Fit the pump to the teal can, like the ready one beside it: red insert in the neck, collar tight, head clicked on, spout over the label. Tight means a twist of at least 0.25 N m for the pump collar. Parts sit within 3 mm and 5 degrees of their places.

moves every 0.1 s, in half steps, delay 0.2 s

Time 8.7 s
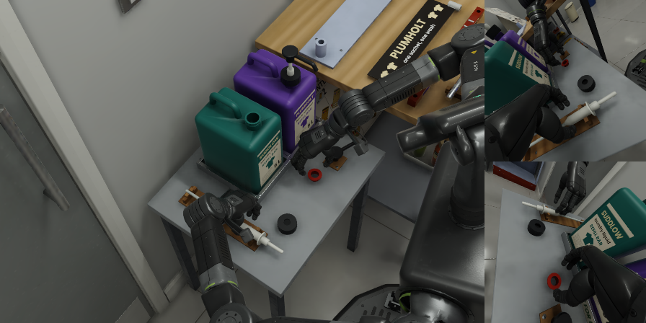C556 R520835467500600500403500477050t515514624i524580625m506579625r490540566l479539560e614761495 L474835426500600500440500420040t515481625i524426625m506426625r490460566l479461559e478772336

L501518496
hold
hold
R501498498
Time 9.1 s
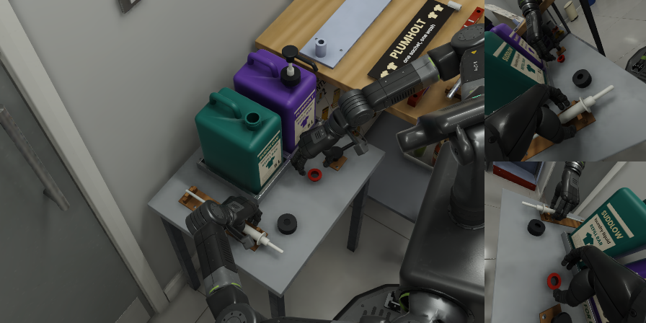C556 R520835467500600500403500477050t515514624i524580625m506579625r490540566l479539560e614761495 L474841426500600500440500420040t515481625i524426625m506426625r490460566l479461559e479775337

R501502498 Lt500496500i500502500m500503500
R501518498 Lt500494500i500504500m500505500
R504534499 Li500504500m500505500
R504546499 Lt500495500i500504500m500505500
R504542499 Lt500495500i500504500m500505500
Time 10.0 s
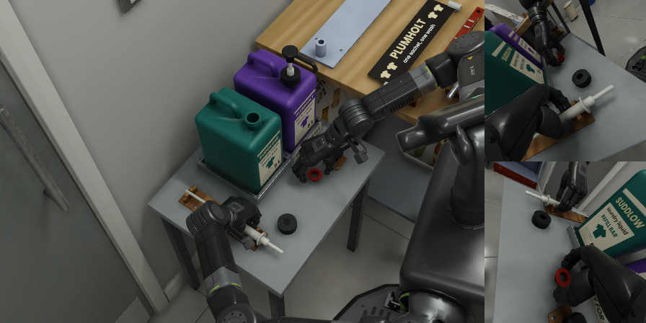C556 R521845467500600500403500477050t515514624i524580625m506579625r490540566l479539560e613766494 L474841426500600500440500420021t516471625i524434625m506436626r490460566l479461559e479775337

Li500504500m500500499
R501498498 Lt500496499i500501500m500503499
Lt501489497i499502499m500506498r500500499l500500499
Lt501483495i499505498m500508497r500500497l500500497
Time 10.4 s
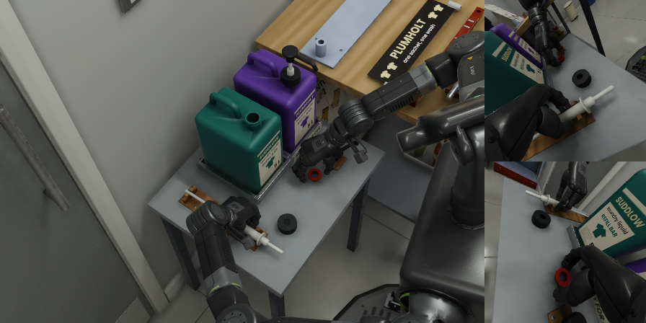C556 R521845468500600500403500477050t515514624i524580625m506579625r490540566l479539560e613766494 L474841426500600500440500420019t515471625i524437626m506436625r490460566l479461559e479775337

Lt501482495i499507498m500509497
Rt500505500i500495500m500495500 L502486499t501484495r500500497l501500497
L502466499m499509496r500500497
Rt500505500i500495500m500495500 L499442498501498498500r500500497l500499498
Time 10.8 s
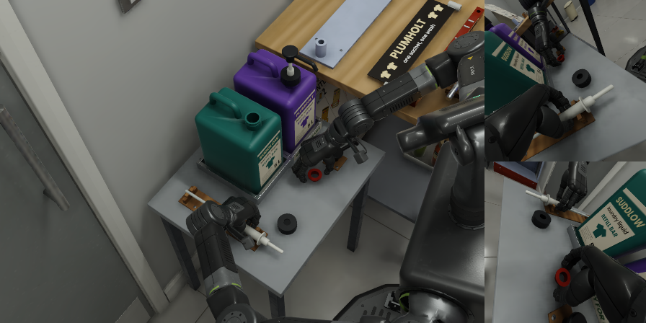C556 R521845468500600500403500477048t515515624i524579625m506578625r490540566l479539560e613766494 L474841426500600500440500420016t515468624i524437625m507437626r490460563l479461556e479775336

Rt500504500i500496500m500497500 L495426497502494491500r500500497l500500498e482468488
Ri500498500l500500499 L491420498504488484500e484470486
Rt500501500i500498500l500499500 L488420501506482476500m500509497r500499497l500499498e487476485
Rt500502500m500498500 L487426499506476469500
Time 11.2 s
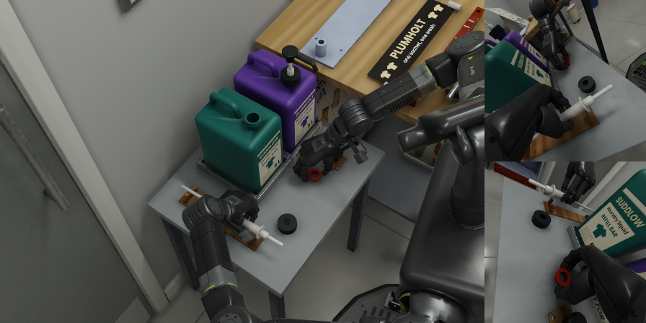C556 R521845468500600500403500477037t515521624i524573625m506573625r490540566l479539559e613766494 L473828426505600501443504418016t515469624i524437625m506437625r491460559l479460554e476769334

Rt500507499i500496500m500496499r500501498l500500498 L485426500507476467500
Rr500500497l501500497 L485426498508474469500r499499499l500499499
Rm500496499r500500497 L485428498508474469500
R499484498t500503499m500497499r500500497l501500497 L487430499508474469500
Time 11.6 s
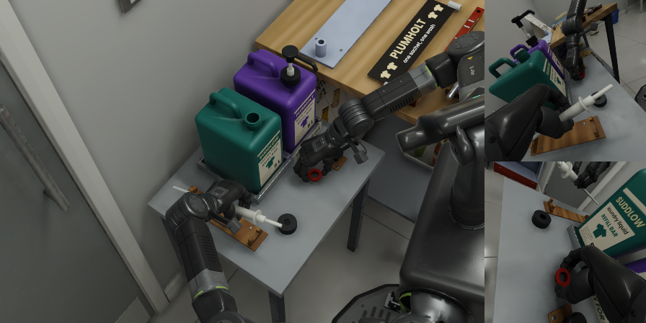C556 R521845468500600500403500477033t515523624i524571626m506571625r490540564l479539558e613766494 L471814426524597508459518411016t515468624i524437625m506437626r490459557l479459552e474768330

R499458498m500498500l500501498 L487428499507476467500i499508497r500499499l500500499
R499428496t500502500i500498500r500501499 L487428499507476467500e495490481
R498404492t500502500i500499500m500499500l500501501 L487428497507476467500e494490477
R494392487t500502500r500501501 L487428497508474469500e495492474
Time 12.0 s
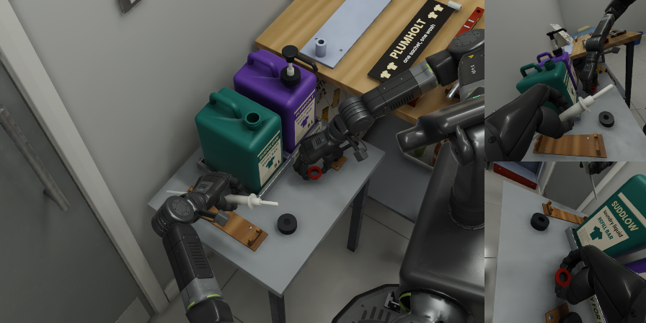C556 R520838468500600500403500477034t515522624i524571626m506571625r490540561l479540555e614763495 L469801427542589518479529406016t515469624i524437625m506437626r490458556l478458551e473767326

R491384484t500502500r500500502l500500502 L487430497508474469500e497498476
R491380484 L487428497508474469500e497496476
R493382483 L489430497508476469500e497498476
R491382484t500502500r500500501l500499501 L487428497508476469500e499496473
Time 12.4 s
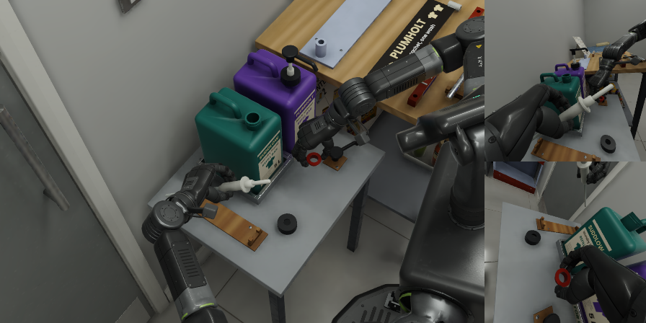C556 R519817465500600500403500477034t515521625i524571626m506571625r490541563l479540557e615755497 L467787427555577530502535406016t515469624i524437625m506437626r490458556l478458551e472765321

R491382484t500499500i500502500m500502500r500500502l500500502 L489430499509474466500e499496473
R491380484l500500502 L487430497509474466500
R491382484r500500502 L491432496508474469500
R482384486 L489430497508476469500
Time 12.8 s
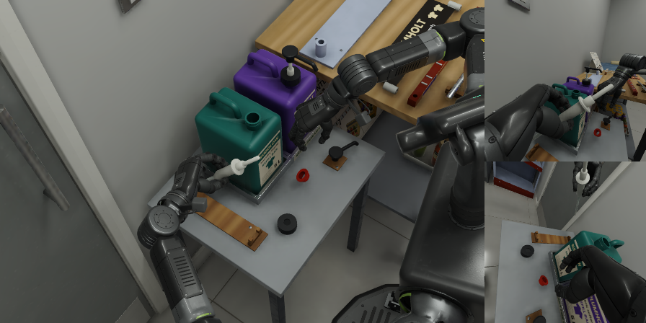C556 R517795463500600500403500478034t515522624i524571626m506571625r491541565l478540559e613751498 L465773428564562544526537411016t515469624i524437625m506437626r490458556l478458551e472764316

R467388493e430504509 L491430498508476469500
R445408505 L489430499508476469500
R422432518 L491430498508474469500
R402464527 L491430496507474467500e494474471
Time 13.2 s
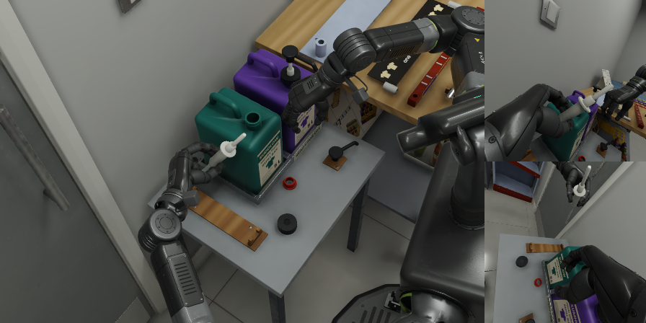C556 R511774462500600500403500477035t515522624i524572626m506572625r491541566l478540559e601751499 L463760429567546558547534418016t515469624i524437625m506437626r490458556l478458551e472763311

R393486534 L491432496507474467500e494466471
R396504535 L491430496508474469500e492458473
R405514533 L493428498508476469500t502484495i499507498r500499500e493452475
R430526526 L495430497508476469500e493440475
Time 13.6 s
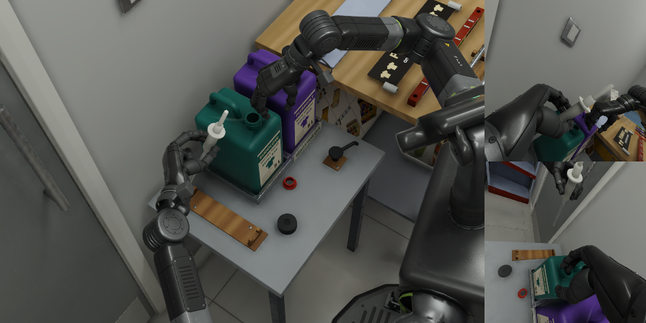C556 R492770468501600499403500477035t515522624i524572626m506572625r491541566l478540559e581755498 L460746429564529571567525430016t515469624i524437625m506437626r490458556l478458551e471756306

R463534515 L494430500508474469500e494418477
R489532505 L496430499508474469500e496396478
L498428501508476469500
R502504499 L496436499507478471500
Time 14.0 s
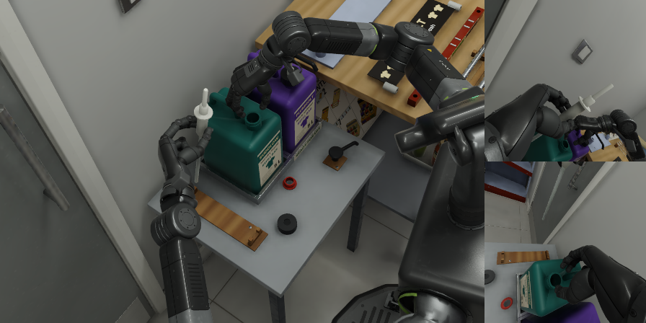C556 R482776471501600500403501477035t515522624i524572626m506572625r491541566l478540559e575757496 L459733430556512582581513443016t516469624i524437625m506438626r490457556l478458551e469742301

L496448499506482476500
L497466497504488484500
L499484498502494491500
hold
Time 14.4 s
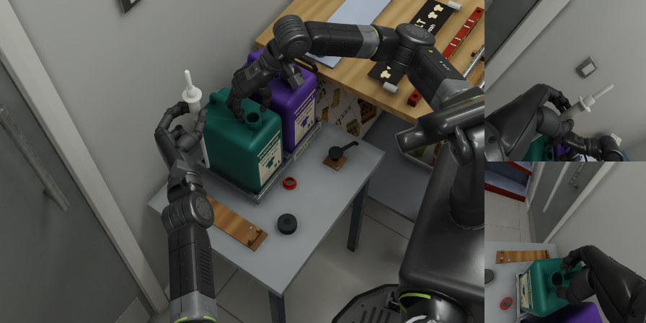C556 R482777471500600500403500477035t515522624i524572626m506572625r491541566l478540559e575758496 L458722430547501588588501453016t516469624i524437625m506438626r490457556l478458551e472720300

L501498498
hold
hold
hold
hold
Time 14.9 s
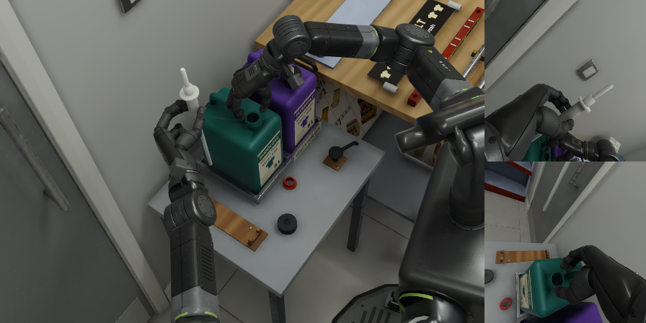C556 R482777471500600500403500477035t515522624i524572626m506572625r491541566l478540559e575758496 L457722430546500589589500454016t516469624i524437625m506438626r490457556l478458551e472719300

hold
R517478487t500498500i500502500m500502500 L504514499498506509500
R536456473t500493500i500507500m500508500 L506532498497514519500
R553434458t500493500m500507500 L508554498493520527500
R561426452 L507560494492524531500e491650513
R567422450 L507564496493526533500e500638523
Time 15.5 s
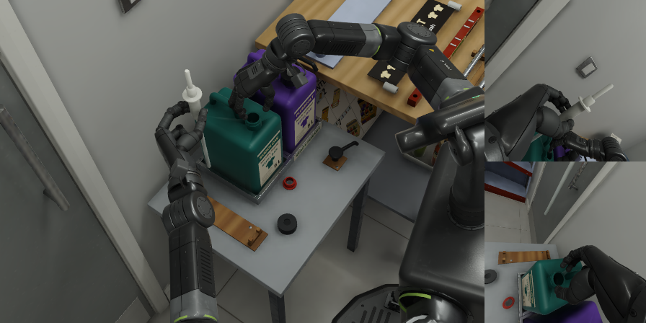C556 R486772469500600500403500477044t515518625i524576626m506577625r491541566l478540559e577756497 L458726430551505586586506449016t516469624i524437625m506438626r490457556l478458551e470732300

R572424453499496502500 L509564495495526535500
R578440468492488508500 L510564497495526535500
R581458486487478514500 L512564499493526535500
R576484504484472517500 L512564499493528533500
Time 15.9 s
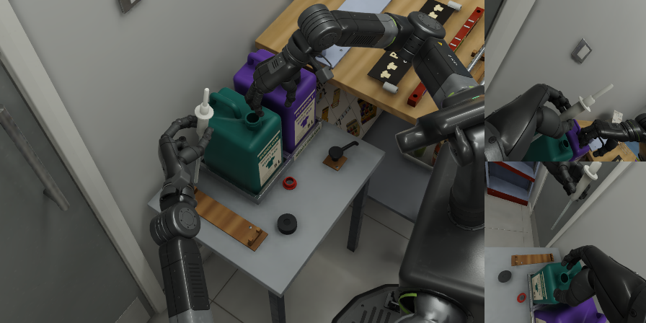C556 R499758460498600500403498476050t515515624i524579626m506579625r491541566l478540559e583750499 L460739429561522576574520435016t516469624i524437625m506438626r490457556l478458551e470755304

R566498515483470519500e627488502 L513564501493528533500
R560508521483470519500 L510564499493526533500
R556508522483470521500 L512564499493526535500e504514528
R555508520483470521500 L512564497493526535500
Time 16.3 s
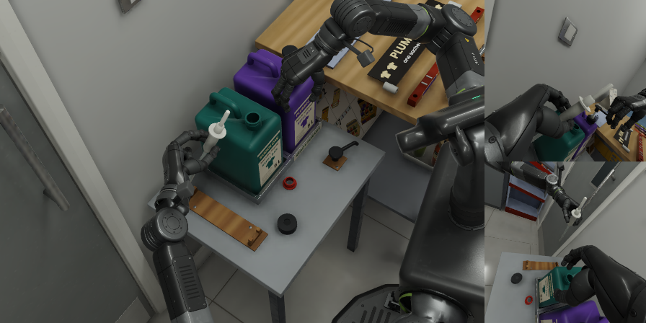C556 R512755460488599488410484460050t515515624i524579626m506579625r491541566l478540559e606748499 L462753429567539563555531422016t516469624i524437625m506438626r490457556l478458551e472763311

R555508520483472521500 L512564497493526535500
R555508520483472521500 L512566499493526533500
R552508521485472521500 L512566499493526533500
R542506517486476518500 L512564499491526534500
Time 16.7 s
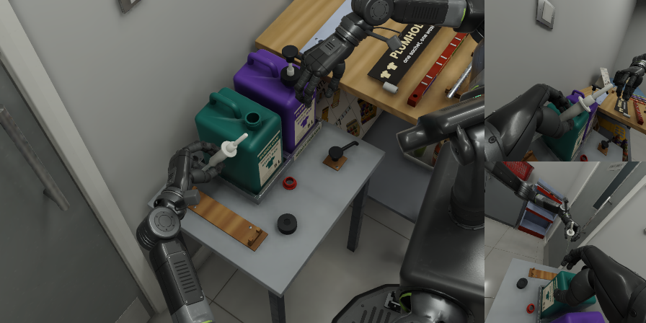C556 R523757464478594475422467447050t515515624i524579626m506579625r491541566l478540559e628734494 L464767428565557549533537413016t516469624i524437625m506438626r490457556l478458551e472765316

R532504512489482513500 L514566498491526536500
R519500503494490508500 L514564498493526535500e499496525
L514566498493526533500
R503498495500498500500 L513564496493526533500
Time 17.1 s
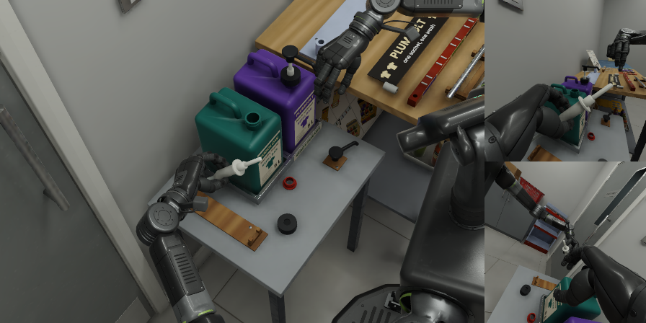C556 R530758467472589463434454440050t515515624i524579626m506579625r491541566l478540559e633728491 L466780428558574535508537408016t516469624i524437625m506438626r490457556l478458551e473766321

L513566496493526535500
L516566498493526535500
L516566498491526536500
L516566498491526534500
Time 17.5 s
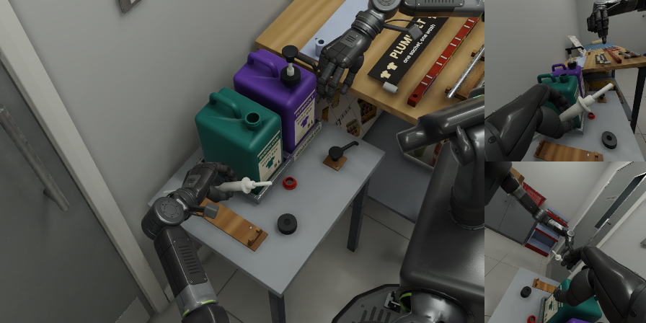C556 R530758467472588463435454439050t515515624i524579626m506579625r491541566l478540559e633728491 L468794427545587522484532407016t516469624i524437625m506438626r490457556l478458551e473767326

L516566498493526533500e502498522
L516566498493526533500
L516566498493526535500
L516566498493526535500
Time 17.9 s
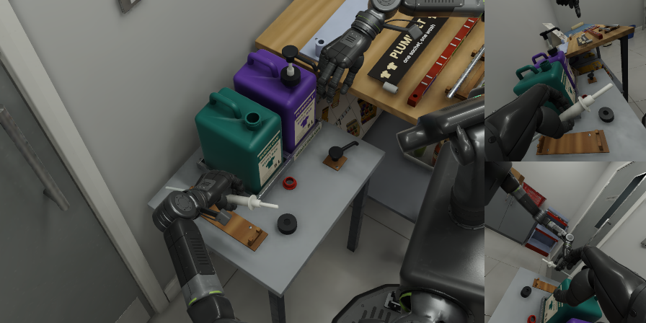C556 R530758467472588463435454439050t515515624i524579626m506579625r491541566l478540559e633728491 L470808427528596511462521410016t516469624i524437625m506438626r490457556l478458551e474767330

L518570497493526533500
L515574496493522529500
L512578497496516522500
L507574496497510513500e513522515
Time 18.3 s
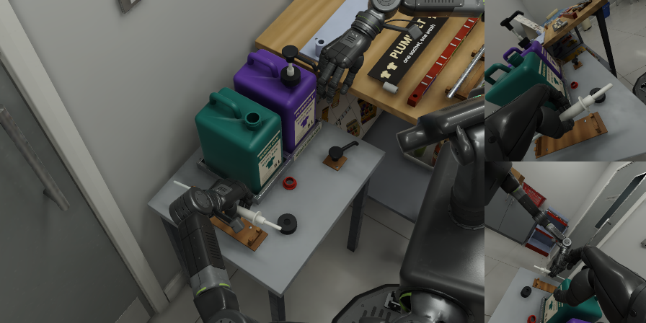C556 R530758467472588463435454439050t515515624i524579626m506579625r491541566l478540559e633728491 L473821426506600503444506417016t516469624i524437625m506438626r490457556l478458551e475769334

L503560497
L501534498
L502514499
hold
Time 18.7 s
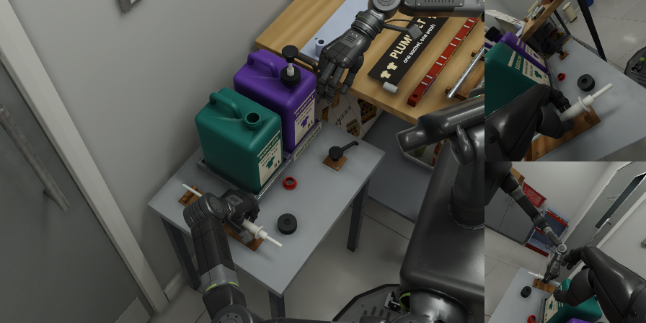C556 R530758467472588463435454439050t515515624i524579626m506579625r491541566l478540559e633728491 L473835426499600501439500421016t516469624i524437625m506438626r490457556l478458551e478773336

hold
Lt501485496m499509496
hold
hold
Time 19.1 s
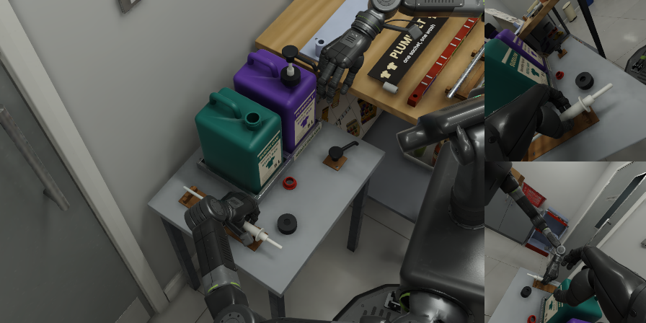C556 R530758467472588463435454439050t515515624i524579626m506579625r491541566l478540559e633728491 L473836426499600501439500421016t516469624i524437625m506438626r490457556l478458551e478773336

L501506498
L503516497501500502500
L503524497
L503522497502502501500
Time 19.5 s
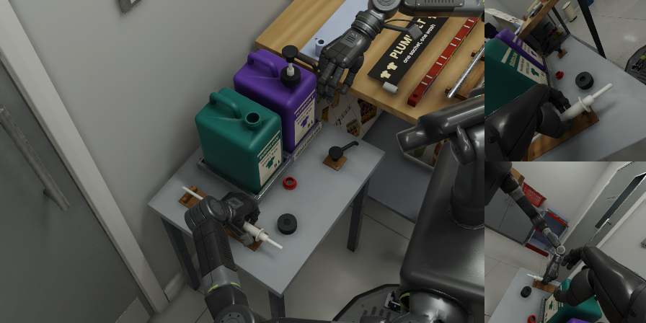C556 R530758467472588463435454439050t515515624i524579626m506579625r491541566l478540559e633728491 L474837426498600501439500421016t516469625i524437625m506438625r490457556l478458551e478774336

L501512498
hold
L501498498
hold
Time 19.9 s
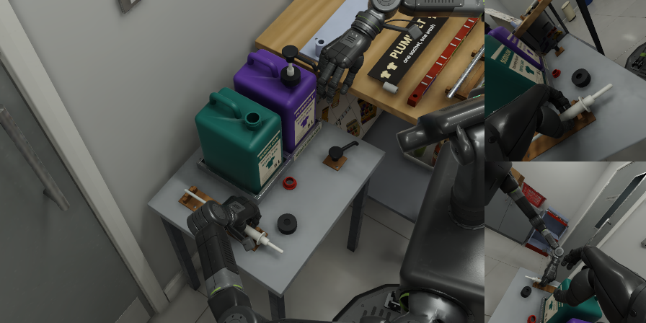C556 R530758467472588463435454439050t515515624i524579626m506579625r491541566l478540559e633728491 L474841426498600502438500421016t516469625i524437625m506438625r490457556l478458551e479776336

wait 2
Lt500488497i499505499m500506498
L501496498t500496499i500502499m500502499
Lt500501500i500499500m500499500
Lt500501500i500499500m500499500
L499496498t500501500i500498500m500498500
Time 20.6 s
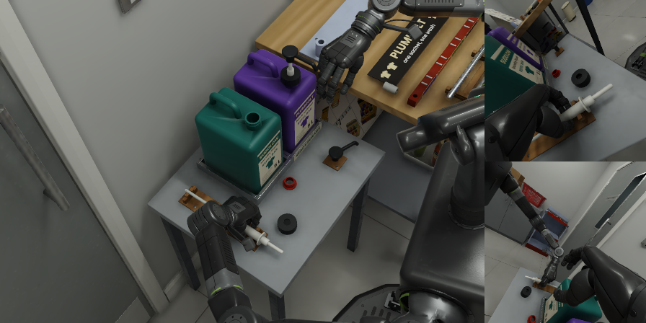C556 R530758467472588463435454439050t515515624i524579626m506579625r491541566l478540559e633728491 L474841426498600502438500421019t516471625i524437625m506437626r490457556l478458551e479776336

L499492498t500502500i500497500m500498500
L499474498t500506500i500494500m500494500r500501501l500501501
L503452497t500511499i500489500m500490499r500502504
L515432496503500503500t500512499i500487500m500487499l501502505
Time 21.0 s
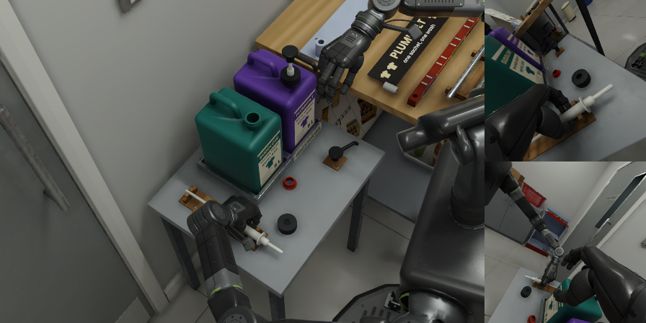C556 R530758467472588463435454439050t515515624i524579626m506579625r491541566l478540559e633728491 L474839426498600502438500421025t516474625i524433625m506434626r490457556l478459551e479775335

L531424491507500509500i500492500m500491500r500501507l501501504e477466463
L560430485513498517500e477468446
L587440484517498524500r500500504l500500502
L602456503522498527500r500500502
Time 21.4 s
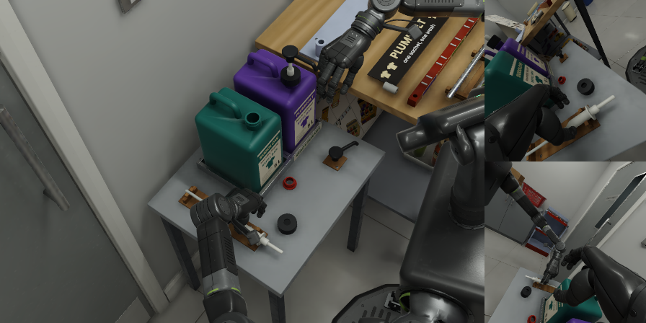C556 R530758467472588463435454439050t515515624i524579626m506579625r491541566l478540559e633728491 L479826425492600506439500421049t515485624i524421625m506421625r490460563l479460555e475770329

L600464532522500527500r500500502l500500502
R500498500 L579484567519500524500
L553498593516500520500l500500502
L536508608515498517500
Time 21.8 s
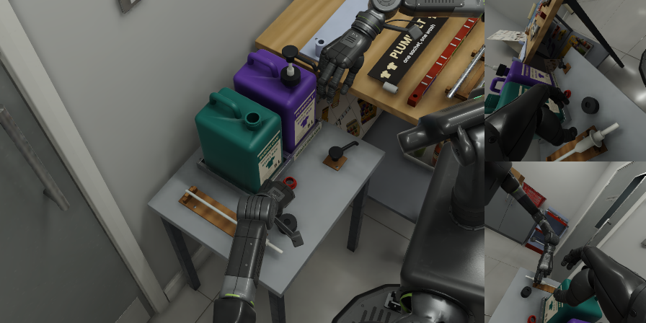C556 R530758467472588463435454439050t515515624i524579626m506579625r491541566l478540559e633728491 L496819430475595519439499421049t515486624i524421625m506421625r490460566l478460558e474769328

L531510610513498515500
R501496496 L530516606513500515500l501500501
L525522599513500515500
L516542572510500512500e542520563
